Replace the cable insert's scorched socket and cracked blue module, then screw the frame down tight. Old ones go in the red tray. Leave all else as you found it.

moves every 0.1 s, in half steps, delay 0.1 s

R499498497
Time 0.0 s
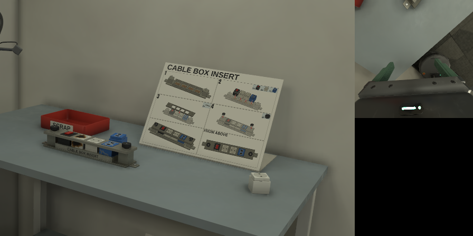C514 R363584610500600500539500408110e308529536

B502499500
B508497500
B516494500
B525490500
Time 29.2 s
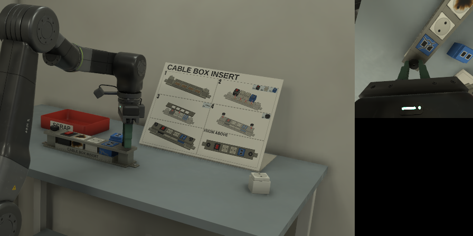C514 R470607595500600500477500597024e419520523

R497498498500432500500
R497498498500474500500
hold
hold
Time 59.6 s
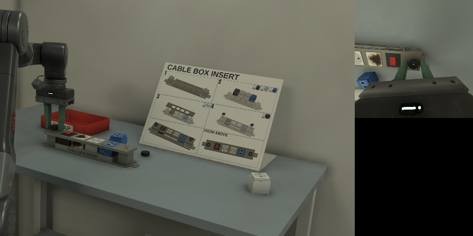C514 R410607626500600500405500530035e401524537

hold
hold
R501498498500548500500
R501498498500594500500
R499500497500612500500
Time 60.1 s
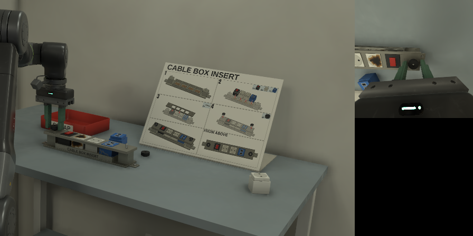C514 R410607626500600501409500543035e401524537

R499500497500614500500
R501498498499616502500
R501498498499616502500
R501500498500614500500
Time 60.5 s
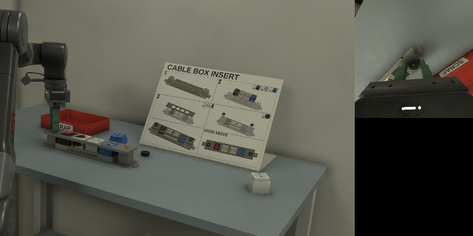C514 R410607626500600500471500596035e401524537

R501498498500614500500
R501498498500614500500
R501498498500616500500
R499500497500616500500
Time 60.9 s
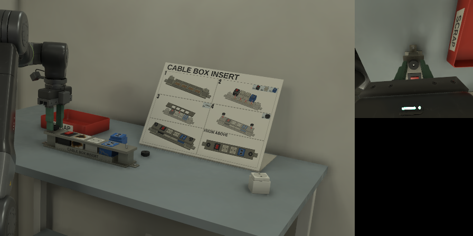C514 R410607626500600500552500585035e401524537

R499498497500614500500
R501498498500614500500
R501498498500614500500
R501500498502616501500
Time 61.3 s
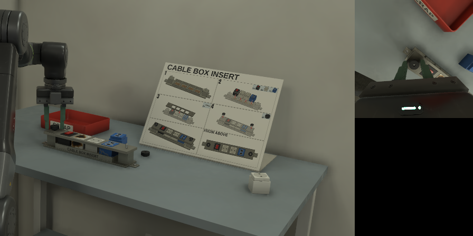C514 R410607626500600500598500517035e401524537

R501500498502616501500
R501498498500614500500
R499498497500614500500
R499500497500614500500
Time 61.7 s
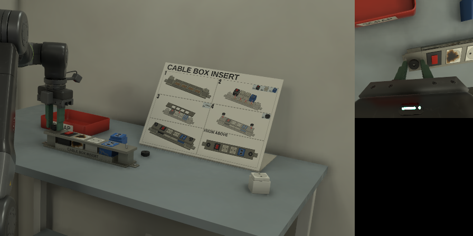C514 R410607626500600500578500438035e401524537

R501498498502614501500
R500498500502616501500
R501498498500616500500
R499500497499614502500
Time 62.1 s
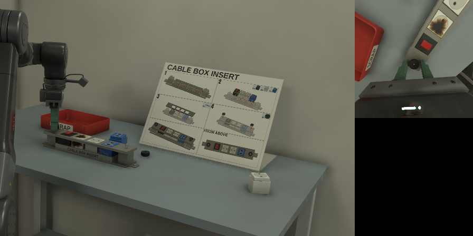C514 R410607626500600501505501400035e401524537

R501500498502614501500
R501498498502614501500
R501498498500608500465
R501498498500568500500
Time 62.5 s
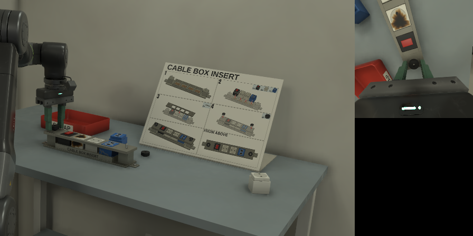C514 R410607626500600500429500430035e401524537

R498500499500526500500
hold
hold
hold
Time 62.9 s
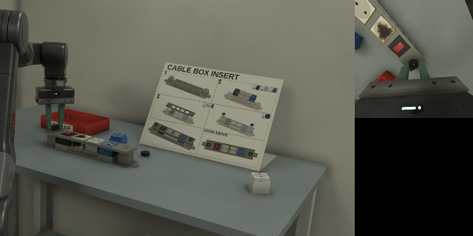C514 R410607626500600500411500455024e401524537

R499500497500492500500
R499500497500452500500
R499500497500410500500
R499500497500388500500
R501500498500386500500
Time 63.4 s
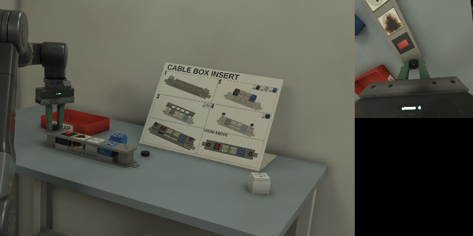C514 R410607626500600500431501428024e401524537

R501500498500386500500
R501500498500384500500
R500500500500384500500
R500500500500386500500
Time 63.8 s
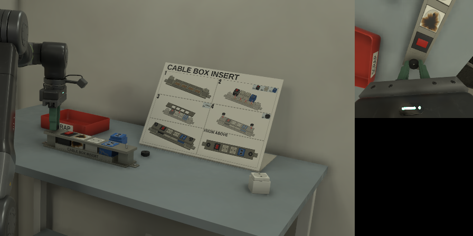C514 R410607626500600500508500400024e401524537

R500500500500386500500
R500500500500384500500
R500500500501384498500
R500500500501386498500
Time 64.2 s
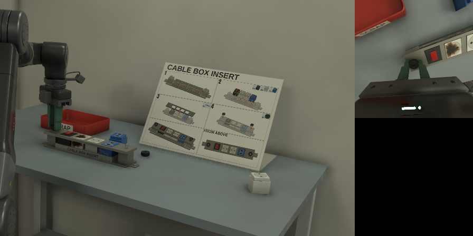C514 R410607626500600500580500440024e401524537

R500500500500386500500
R500500500500384500500
R500500500501384498500
R499500502501386498500
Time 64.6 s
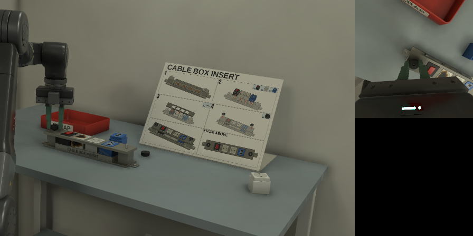C514 R410607626500600500600500509024e401524537

R499500502500386500500
R499500502502384501500
R497500501502384501500
R497500501500386500500
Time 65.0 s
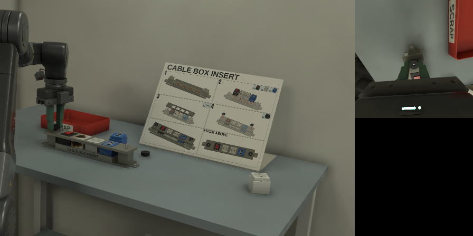C514 R410607626500600500550500587024e401524537

R497500501502386501500
R498500499502384501500
R498500499500384500500
R498500499500384500500
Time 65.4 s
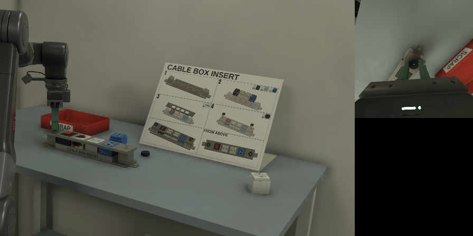C514 R410607626500600500469500595024e401524537

R498500499502386501500
R498500499502394501511
R498500499500432500500
R498500499500474500500
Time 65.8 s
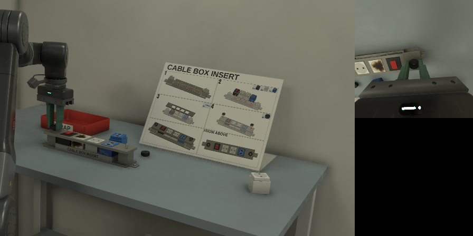C514 R410606626500600500409500542024e401524537

hold
hold
hold
hold
hold
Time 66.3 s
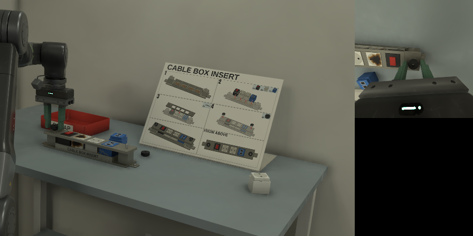C514 R410607626500600500405500531035e401524537

hold
R501498498500546500500
R501498498500594500500
R501498498500614500500
R501498498502614501500
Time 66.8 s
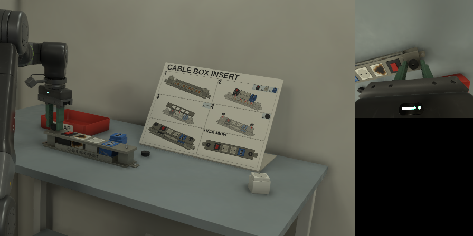C514 R410607626500600500427500568035e401524537

R501500498502614501500
R499500497500614500500
R499500497500614500500
R501498498500616500500
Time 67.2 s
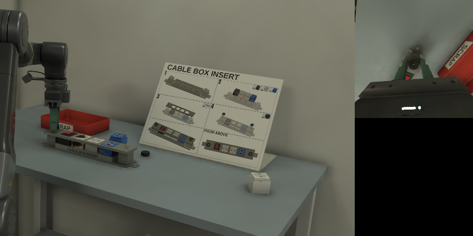C514 R410607626500600500502500600035e401524537

R501498498500616500500
R501498498499614502500
R499498497500614500500
R501498498500614500500
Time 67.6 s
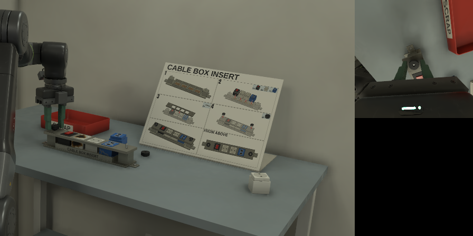C514 R410606626500600500576500565035e401524537

R501500498502614501500
R501500498502616501500
R499498497500616500500
R498498499499614502500
